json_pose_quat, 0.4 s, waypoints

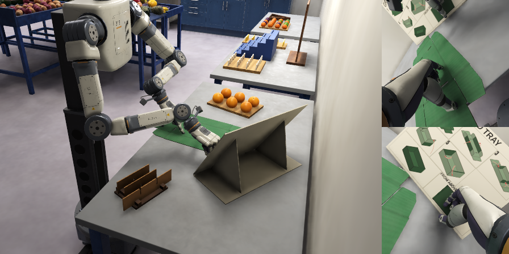R 587 -222 888, 23 -7 -97, 92 -29 24, 13, tips 15 28 125, 15 68 125, 7 43 75, -10 40 66, -21 39 60. L 351 -6 862, 3 13 -99, -95 32 2, 72, tips 15 10 122, 15 -109 122, 6 -44 74, -10 -40 66, -22 -39 60. Base. Camera 700 -1263 1624, -17 85 -50, 97 22 4
{"right": {"position": [0.587, -0.222, 0.888], "rotation": [0.100, 0.801, 0.585, 0.073], "gripper": 0.013, "thumb": [0.015, 0.028, 0.125], "index": [0.015, 0.068, 0.125], "middle": [0.007, 0.043, 0.075], "ring": [-0.010, 0.040, 0.066], "little": [-0.021, 0.039, 0.060]}, "left": {"position": [0.351, -0.006, 0.862], "rotation": [0.049, -0.582, 0.811, 0.045], "gripper": 0.072, "thumb": [0.015, 0.010, 0.122], "index": [0.015, -0.109, 0.122], "middle": [0.006, -0.044, 0.074], "ring": [-0.010, -0.040, 0.066], "little": [-0.022, -0.039, 0.060]}, "base": [0.000, 0.000, 0.000]}

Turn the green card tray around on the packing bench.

{"right": {"position": [0.592, -0.225, 0.884], "rotation": [0.098, 0.802, 0.585, 0.071], "gripper": 0.024, "thumb": [0.015, 0.027, 0.124], "index": [0.012, 0.089, 0.127], "middle": [0.006, 0.043, 0.075]}, "left": {"position": [0.350, 0.000, 0.845], "rotation": [0.058, -0.580, 0.811, 0.041], "gripper": 0.057, "thumb": [0.018, 0.007, 0.123], "index": [0.016, -0.106, 0.123], "ring": [-0.011, -0.039, 0.067], "little": [-0.021, -0.038, 0.060]}}
